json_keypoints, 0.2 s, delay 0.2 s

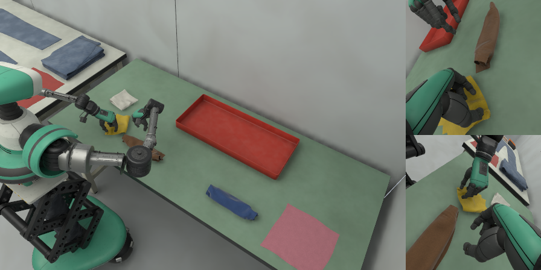R 481 -184 108, 1 0 -100, -3 100 0, 17, tips 15 25 124, 15 70 126, 6 43 74, -10 40 66, -21 39 60. L 416 -9 26, -1 0 -100, -61 79 1, 17, tips 15 -24 124, 15 -69 125, 6 -43 74, -10 -40 66, -21 -39 59. Base. Camera -218 -1026 1274, 55 36 -76, 58 -82 3
{"right": {"points": [479.7, -184.0, 227.7, 481.2, -202.7, 107.7, 480.1, -165.7, 107.7], "thumb": [15.0, 24.6, 124.3], "index": [15.3, 70.0, 126.0], "middle": [6.5, 43.2, 74.2], "ring": [-9.7, 40.0, 66.3], "little": [-21.2, 39.1, 59.7]}, "left": {"points": [417.7, -9.0, 145.5, 404.9, 6.0, 25.7, 427.7, -23.5, 25.4], "thumb": [15.1, -24.1, 124.3], "index": [15.3, -69.2, 125.2], "middle": [6.5, -43.5, 74.2], "ring": [-9.7, -40.0, 65.7], "little": [-21.1, -39.0, 59.2]}, "base": [0.0, 0.0, 0.000]}

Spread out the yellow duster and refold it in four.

{"right": {"points": [479.7, -184.0, 227.7, 481.1, -202.9, 107.7, 480.1, -165.6, 107.7], "thumb": [14.9, 24.5, 124.9], "index": [15.2, 70.1, 126.0], "middle": [6.4, 43.2, 74.3], "ring": [-9.7, 40.2, 65.8], "little": [-21.4, 39.6, 59.3]}, "left": {"points": [417.9, -10.1, 133.2, 405.2, 4.8, 13.4, 427.9, -24.7, 13.1], "thumb": [15.1, -24.4, 124.3], "middle": [6.4, -43.6, 73.7], "ring": [-9.8, -40.4, 66.0], "little": [-21.6, -39.4, 58.9]}}
